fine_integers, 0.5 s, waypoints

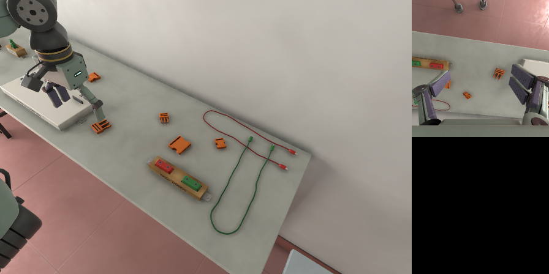R 524 119 206, 0 0 -100, 0 100 0, 113. Base. Camera 251 -326 627, 61 23 -75, 43 -90 7
52391,11885,20631,12,-31396,-7,11298,0,0,0

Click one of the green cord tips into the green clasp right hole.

59790,2096,17016,-3,-31413,5,5185,-55,-2,0
